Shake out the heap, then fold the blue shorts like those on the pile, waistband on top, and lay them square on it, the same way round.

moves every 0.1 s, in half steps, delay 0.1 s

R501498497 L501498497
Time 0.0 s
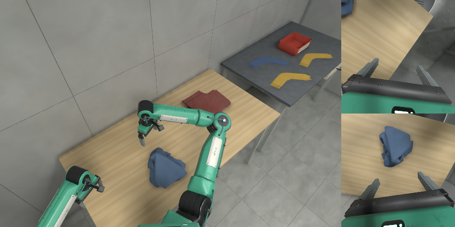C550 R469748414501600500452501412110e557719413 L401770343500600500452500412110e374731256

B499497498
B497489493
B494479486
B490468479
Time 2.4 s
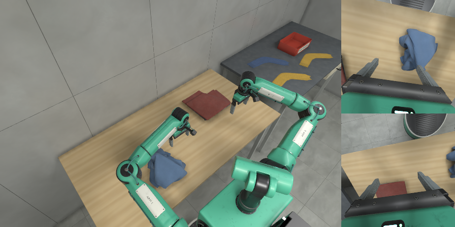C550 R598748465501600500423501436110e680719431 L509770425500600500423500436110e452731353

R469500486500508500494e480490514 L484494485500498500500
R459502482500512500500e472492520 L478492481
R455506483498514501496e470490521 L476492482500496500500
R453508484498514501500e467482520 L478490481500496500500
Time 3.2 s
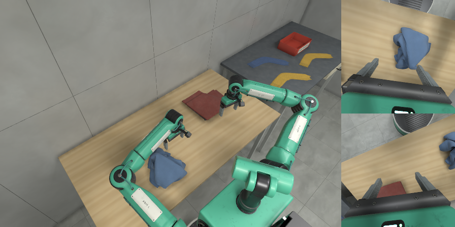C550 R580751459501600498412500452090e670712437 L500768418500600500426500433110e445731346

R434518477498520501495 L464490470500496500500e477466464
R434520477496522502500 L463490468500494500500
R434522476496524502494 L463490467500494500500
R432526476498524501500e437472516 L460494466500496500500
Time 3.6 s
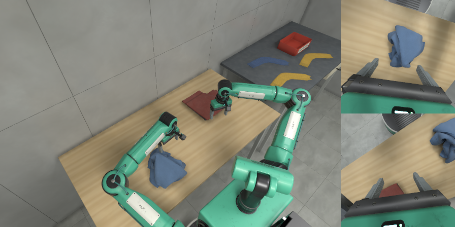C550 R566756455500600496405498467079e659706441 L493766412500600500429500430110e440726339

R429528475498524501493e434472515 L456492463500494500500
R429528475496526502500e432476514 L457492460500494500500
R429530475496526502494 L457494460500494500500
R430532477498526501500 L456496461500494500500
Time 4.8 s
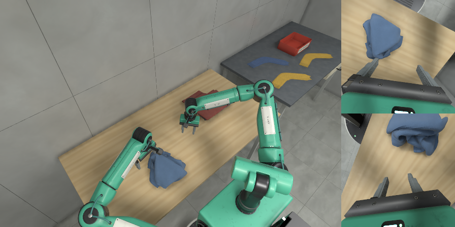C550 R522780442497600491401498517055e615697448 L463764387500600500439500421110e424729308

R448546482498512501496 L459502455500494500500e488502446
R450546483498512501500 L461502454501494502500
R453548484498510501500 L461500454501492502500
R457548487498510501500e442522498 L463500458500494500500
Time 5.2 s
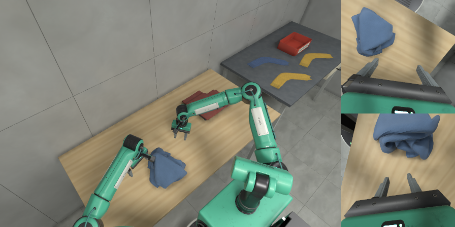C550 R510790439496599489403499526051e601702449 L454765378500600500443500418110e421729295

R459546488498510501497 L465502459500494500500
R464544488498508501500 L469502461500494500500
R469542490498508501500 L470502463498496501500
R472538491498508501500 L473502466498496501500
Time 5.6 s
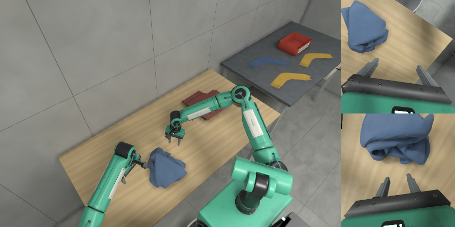C550 R501801436495599488405500532048e590706449 L446766369500600501447500415110e420731284

R474534492498508501500 L477502469500496500500
R477530493500506500500 L479502474500496500500
R482524495500504500497 L484502479
R492514497500502500497 L491500486
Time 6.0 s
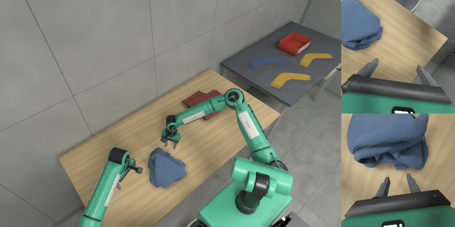C550 R495808434495599487407500537048e583712448 L440767363500600500449500414110e419733276

hold
hold
hold
hold
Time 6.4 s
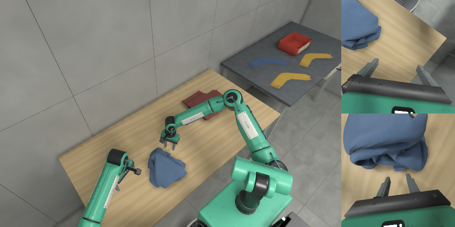C550 R495809434495599487407500538045e581713448 L440767362500600500449500414110e419733274

hold
R502498499
hold
R504496498 L504496500
hold
L504496500
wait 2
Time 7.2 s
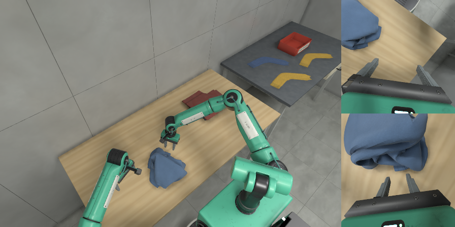C550 R495809434495599487407500538045e581713448 L440766362500600500449500414110e419733274

R504504498
R504512498
R503518497
R501520493501502502500e488508499
R500520491e486508498
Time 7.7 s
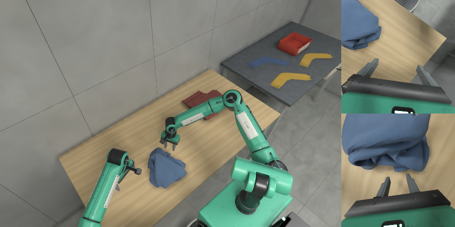C550 R495812434495599487407500538045e581714448 L440766362500600500449500414110e419733274

R499520489e486510498
R499522489
R498520490
R497518488
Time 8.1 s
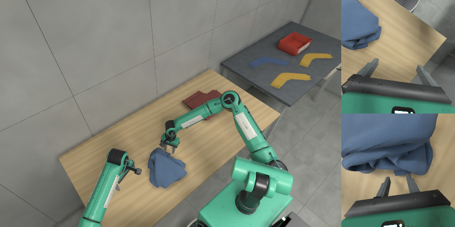C550 R494817432494599488408500539045e578715448 L440767362500600500449500414110e419733274

R498516486
R499512487
R499508489
R499504494
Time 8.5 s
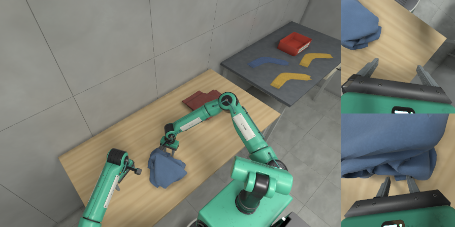C550 R493820429494599488408500538045e576717447 L440767362500600500449500414110e419733274

hold
hold
hold
R502500499
R502504499
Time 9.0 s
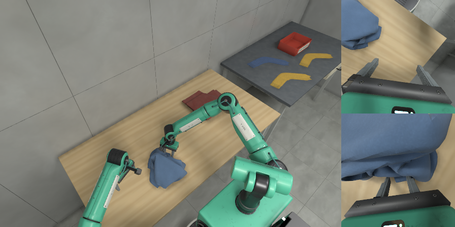C550 R493821429494599488408500539045e575717447 L440766362500600500449500414110e419733274

R502506499498500501500
R504508500
R504508500
R502508499
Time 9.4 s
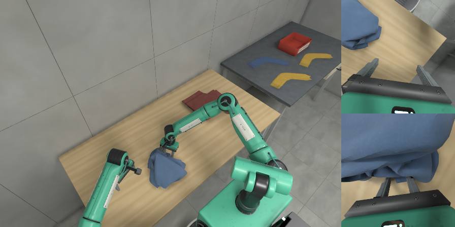C550 R493823429494599487408500539045e575719448 L440766362500600500449500414110e419733274

R502508499e501524506
R502508499e504530509
R504508500e503524507
R502498499e494496496
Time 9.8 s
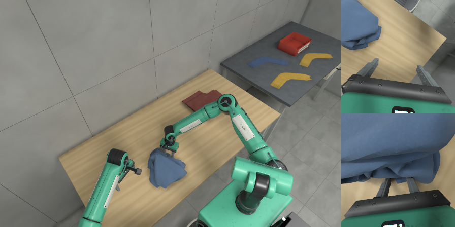C550 R493824429494599487408499539045e576722449 L440766362500600500449500414110e419733274

R502498499
R502500499
hold
hold
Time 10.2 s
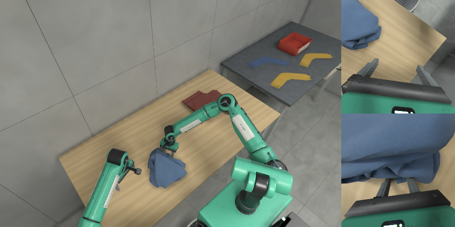C550 R493824429494599487408499539045e575721448 L440767362500600500449500414110e419733274

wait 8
R502502499
R502504499
R504504498500500500495
hold
hold
hold
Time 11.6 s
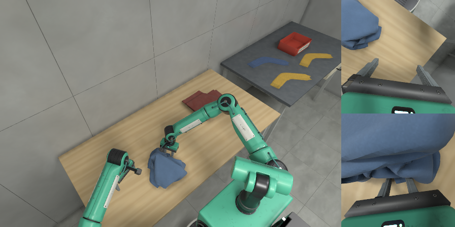C550 R493824429493599487408499539040e575721448 L440766362500600500449500414110e419733274

R504504498499500498495
hold
R504504498499498498494
hold
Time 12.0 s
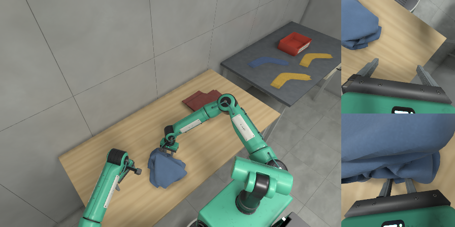C550 R493824429494599487408499539035e575721448 L440767362500600500449500414110e419733274

R504504498500500500497
hold
R504504498499500498496
hold
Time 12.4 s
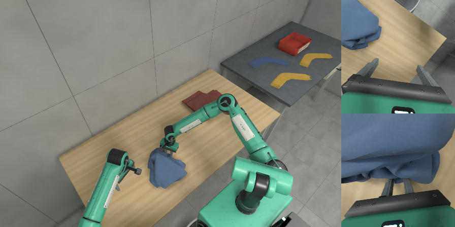C550 R493824429493599487408499538027e575721448 L440767362500600500449500414110e419733274

R504506498499500498493
hold
R505504497500500500494
hold
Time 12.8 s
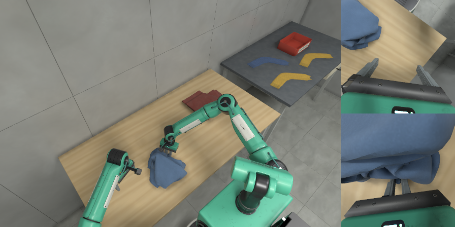C550 R493824429494599487408499538017e575721448 L440766362500600500449500414110e419733274

R504506500499500498496
R504504500
R504504498499500498495
R504506498500500500495
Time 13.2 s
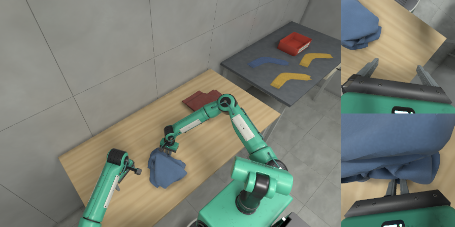C550 R493824429494599487408499538011e575721448 L440766362500600500449500414110e419733274

R504504498500500500495
R506504499500500500495
hold
hold
R504506498
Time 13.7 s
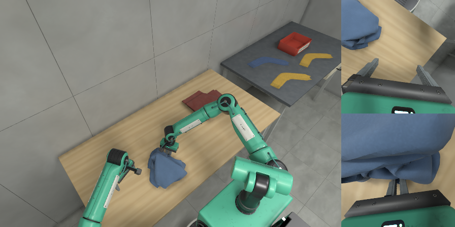C550 R493824429494599488408499538009e575721448 L440766362500600500449500414110e419733274

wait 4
R508498507
R511490519497500499500
R513482527
R513476529
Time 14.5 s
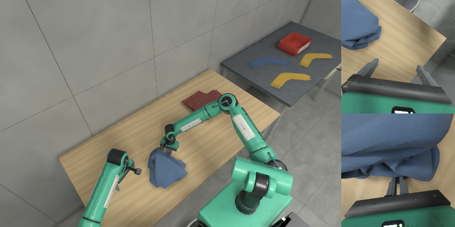C550 R494823431494599487408500538009e577721449 L440767362500600500449500414110e419733274

R514470531
R514466531
R516464530499498498500
R517460527
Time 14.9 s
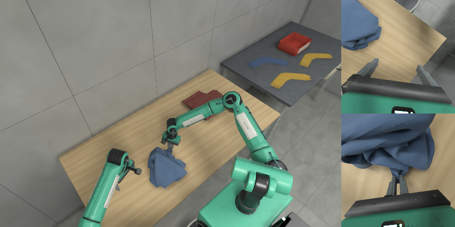C550 R496817438494599486408500538009e582719450 L440766362500600500449500414110e419733274

R516454521501504497500
R517450518504508498500
R519444518504508498500e517466494
R519440518503510497500
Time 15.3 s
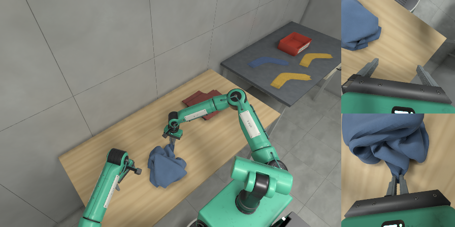C550 R500807443495599488409501541009e587715451 L440766362500600500449500414110e419733274

R519434518503510497500
R516432517503510497500
R515430513504510498500
R510430508505512497500e511462486
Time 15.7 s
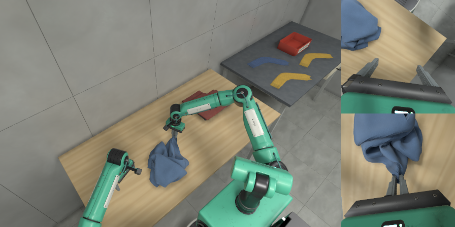C550 R503793447497599490412502548009e592707449 L440766362500600500449500414110e419733274

R509430505503512497500e506462484
R505430502503510497500
R503430501504508498500
R502430499504508498500
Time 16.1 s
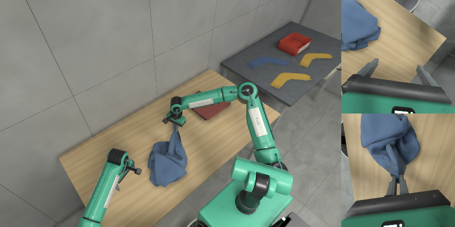C550 R504778448498600493417502555009e595698446 L440766362500600500449500414110e419733274

R503430497502508499500
R505432496502508499500e501470484
R503434497502508499500e501470482
R503434497502508499500e499474483
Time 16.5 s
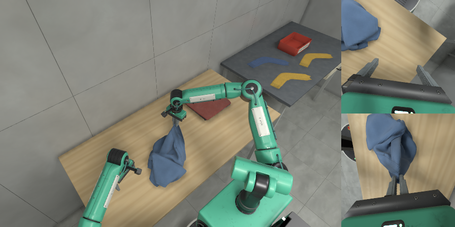C550 R504763447498600495420502560009e597691443 L440766362500600500449500414110e419733274

R503436497502508499500e497478484
R502438495502508499500e497478484
R502440495502508499500e495480485
R504444494502508499500e495482485
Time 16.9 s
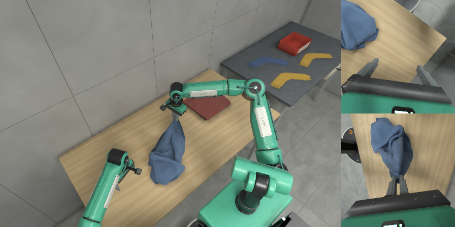C550 R504750447499600497424501565009e598685439 L440766362500600500449500414110e419733274

R504448494502506499500e493482485
R502450495502506499500
R501454493502506499500
R501458493502504499500
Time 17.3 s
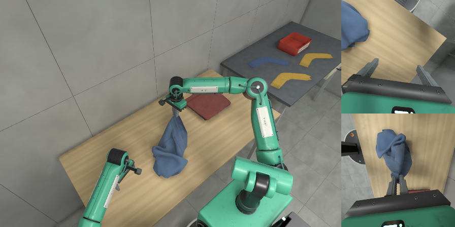C550 R504739446500600498428501569009e598681436 L440766362500600500449500414110e419733274

R504466494502504499500
R503472497
R503482497
hold
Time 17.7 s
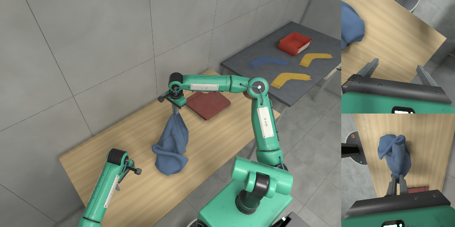C550 R504733445500600499430501571009e597678433 L440766362500600500449500414110e419733274

hold
hold
hold
hold
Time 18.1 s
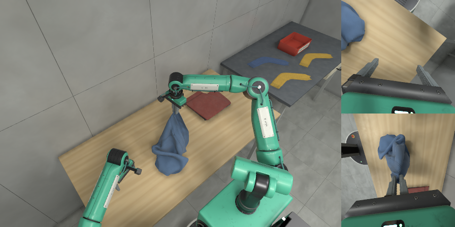C550 R504733444500600499429501571009e597678433 L440767362500600500449500414110e419733274

hold
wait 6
R503496501
R503492501 L502494499
R504486498e494488496 L502488499e500490504
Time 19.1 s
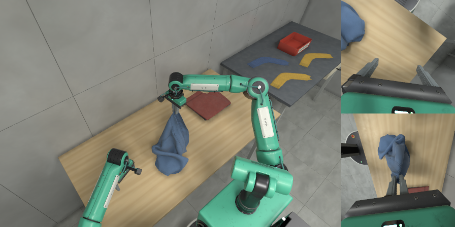C550 R504733445500600499429501571009e597678433 L440766362500600500449500414110e419733274

R504478498e495478498 L504478498e500482504
R504470498e494474501 L504470498e500474504
R504466498e495470503 L504466498e500468504
R504458498e494464501 L503460501e500460504
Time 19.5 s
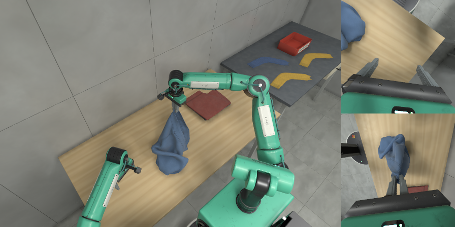C550 R504729445500600499429501571009e597674433 L440762362500600500449500414110e419729274

R504452498e494462501 L503452501e500458504
R504444498e493460499 L504444498e501456506
R502450499e494462501 L504450498e500458504
R502454499e494462501 L504456498e500460504
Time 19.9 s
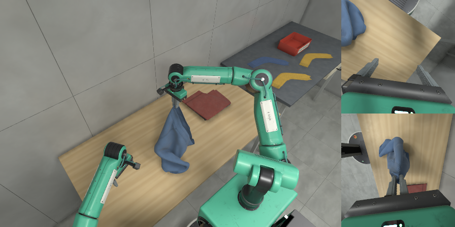C550 R504719445500600499429501571009e597665432 L440752362500600500449500414110e419720275

R504458500e495462503 L502460499e500462504
R504456500e495460503 L502458499e500460504
R504456498e495460503 L504456498e500458504
R504454498e494460501 L504454498e500456504
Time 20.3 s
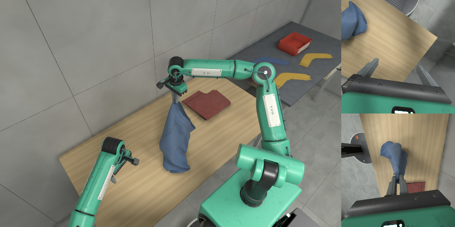C550 R504710445500600499429501571009e597656432 L440743362500600500449500414110e419711275

R504452498e494462501 L504454498e500458504
R504456498e494464501 L502456499e500462504
R502458499e494464501 L503460501e500462504
R502460499e492464502 L504460500e500462504
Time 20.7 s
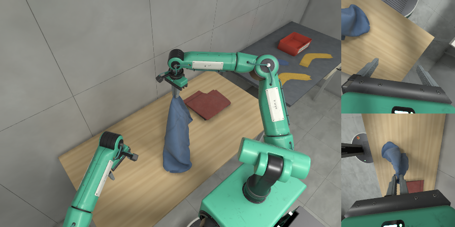C550 R504700444500600499429501571009e597647432 L440734362500600500449500414110e419702275

R504458500e495464503 L504460498e500462504
R504458500e495464503 L504460498e500462504
R504458498e495464503 L504460498e500462504
R504456498e494462501 L504456498e500460504
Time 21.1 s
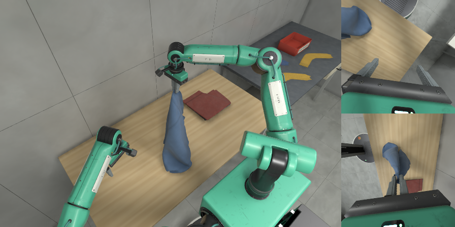C550 R504692445500600499429501571009e597638432 L440726362500600500449500414110e419693275

R504456498e494462501 L502456499e500460504
R504458498e494462501 L502458499e500460504
R504456498e494462501 L504456498e500460504
R504456498e494462501 L504456498e500460504
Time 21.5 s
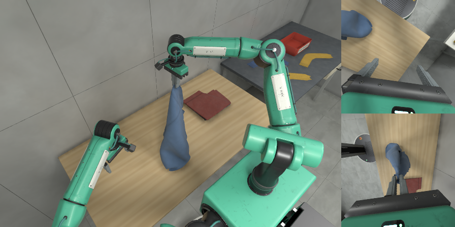C550 R504683445500600499429501571009e597629432 L440717362500600500449500414110e419684275

R504456498e492464502 L504458500e500460504
R504456498e493464503 L504460500e500462504
R504456500e493462503 L504458498e500462504
R504456500e494460501 L502456499e500460504
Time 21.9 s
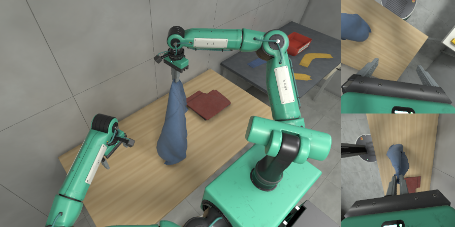C550 R504674444500600499429501571009e597620432 L440708362500600500449500414110e419676275

R504456498e494462501 L502456499e500458504
R504456498e492464502 L504456498e500460504
R504456498e492464502 L504456498e500460504
R504458498e492464502 L504458498e500462504
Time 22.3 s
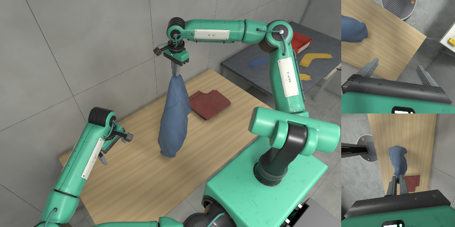C550 R504665445500600499429501571009e597611432 L440699362500600500449500414110e419667274

R504458498e494464501 L504460500e500462504
R504458498e494464501 L504460500e500462504
R504460498e492464502 L504460498e500462504
R504464498e493464503 L504464498e500464504
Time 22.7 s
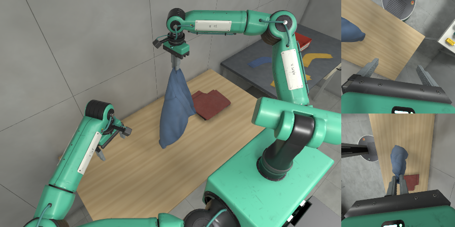C550 R504657445500600499429501571009e597603432 L440690362500600500449500414110e419658275

R504470498e494468505 L504472498e499468503
R504478500e494480505 L504480498e500478504
R504486500e495492503 L502488499e500488504
hold
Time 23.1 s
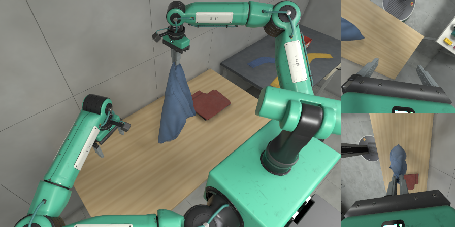C550 R504651445500600499429501571009e597596433 L440685362500600500449500414110e419651274

hold
hold
hold
hold
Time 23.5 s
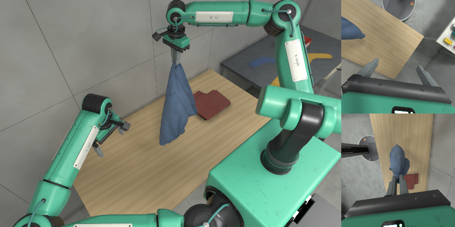C550 R504650445500600499429501571009e597595433 L440684362500600500449500414110e419651274

hold
hold
hold
hold
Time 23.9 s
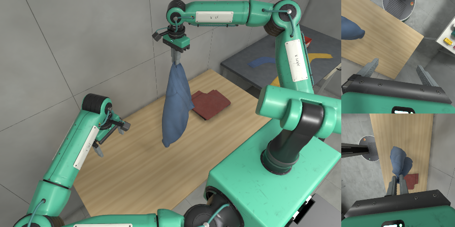C550 R504650445500600499429501571009e597595433 L440684362500600500449500414110e419651274

hold
hold
hold
hold
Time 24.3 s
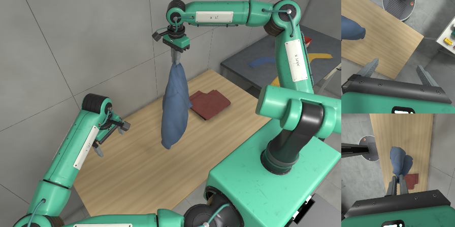C550 R504650445500600499429501571009e597595433 L440684362500600500449500414110e419651274

hold
hold
hold
hold
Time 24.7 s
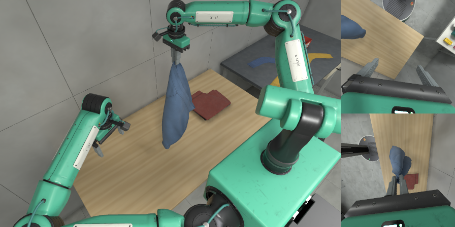C550 R504650445500600499429501571009e597595433 L440684362500600500449500414110e419651274

hold
hold
hold
hold
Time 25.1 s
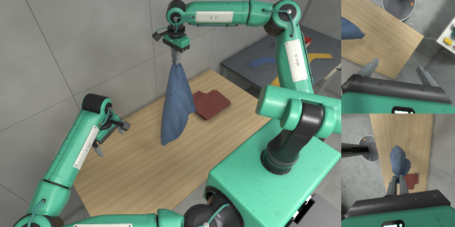C550 R504650445500600499429501571009e597595433 L440684362500600500449500414110e419651274

hold
hold
hold
hold
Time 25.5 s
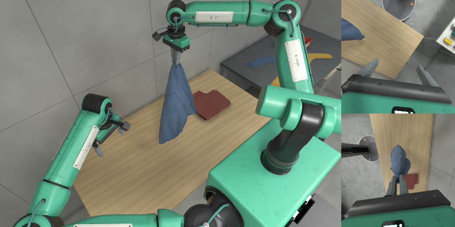C550 R504650445500600499429501571009e597595433 L440684362500600500449500414110e419651274

hold
hold
hold
hold
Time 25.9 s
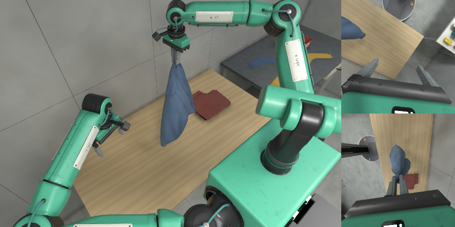C550 R504650445500600499429501571009e597595433 L440684362500600500449500414110e419651274

hold
hold
hold
hold
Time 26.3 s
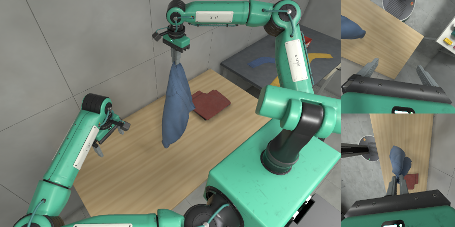C550 R504650445500600499429501571009e597595433 L440684362500600500449500414110e419651274

hold
hold
hold
hold
